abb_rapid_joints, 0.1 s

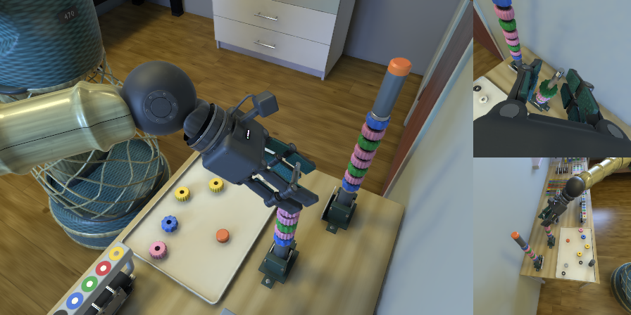R joints 88 53 95 100 65 49 32, 927 -223 274, 71 30 -64, 40 -92 1, 47. Torso joints 569. Camera 995 -513 663, -33 57 -75, 87 49 -2
MoveAbsJ [88.3,53.4,95.1,100.4,65.1,48.6,31.9], vmax, fine, tool0;
g_MoveTo 47.3;
Set_torso [569.0];

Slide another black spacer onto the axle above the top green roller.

MoveAbsJ [88.4,53.4,95.0,100.4,65.3,48.7,31.8], vmax, fine, tool0;
g_MoveTo 47.5;
